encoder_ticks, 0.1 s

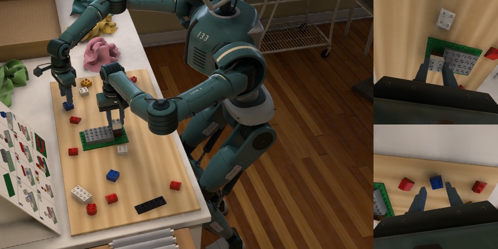R joints 96 16 -112 60 -74 76 22, 584 -117 868, 0 0 -100, 33 -94 0, 46. L joints 88 29 -94 103 -93 86 -13, 431 79 876, 0 0 -100, 100 4 0, 31. Torso joints 344. Base. Camera 584 1429 2035, -22 -72 -66, -96 27 3
3145,2225,770,2732,1206,2910,2299,46,3052,2375,977,3218,995,3024,1895,31,344,0,0,2048

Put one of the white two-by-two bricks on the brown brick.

3145,2226,770,2732,1206,2910,2298,46,3042,2374,971,3215,984,3015,1894,18,344,0,0,2048
